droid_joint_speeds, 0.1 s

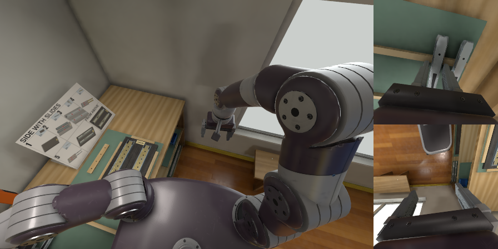R joints -24 10 8 122 0 40 24, 343 -60 333, 0 0 -100, 0 100 0, 94. L joints 119 63 33 47 0 37 -127, -177 618 47, 0 1 -100, 13 99 1, 34. Torso joints 803. Base. Camera 9 14 886, 55 8 -83, 15 -99 0

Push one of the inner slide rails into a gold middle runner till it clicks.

[0.00, 0.00, 0.00, 0.00, 0.00, 0.00, 0.00, 0.00, 0.00, 0.00, 0.00, 0.00, 0.00, 0.00, 0.00, 0.86, 0.000, 0.000, 0.000, 0.00]
